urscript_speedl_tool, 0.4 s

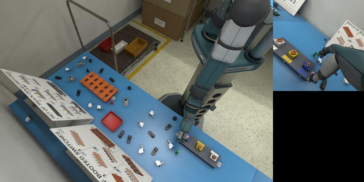R 263 794 251, 11 99 -13, -56 -5 -83, 78, tips 15 1 124, 23 92 125, 6 96 125. Base. Camera 870, 2 85 53, 100 -2 0

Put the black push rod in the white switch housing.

speedl(in_tool([-0.261, -0.015, -0.060, -0.08, -0.08, 0.50]), a=5)
rq_move(141)
set_thumb([0.000, 0.037, 0.000])
set_index([0.000, -0.040, 0.000])
set_middle([0.000, -0.038, 0.000])
set_base([0.000, 0.000, 0.000])
